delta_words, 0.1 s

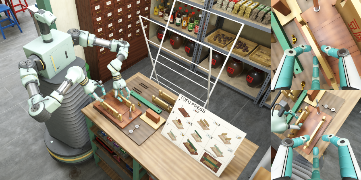R -211 1037 1012, 53 85 3, -57 38 -72, 39, tips 0 -28 147, 24 14 146, -24 14 147. L -76 1164 1124, 25 91 -33, -70 -6 -71, 33, tips 0 25 146, 21 -12 146, -21 -13 147. Base. Camera 1243, 0 69 72, 100 -1 0

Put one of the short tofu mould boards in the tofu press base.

R right 0 open 1t500500499i500500500m500500500 L left 2 up 8 away 3 open 1t500499500i501500500m500500500
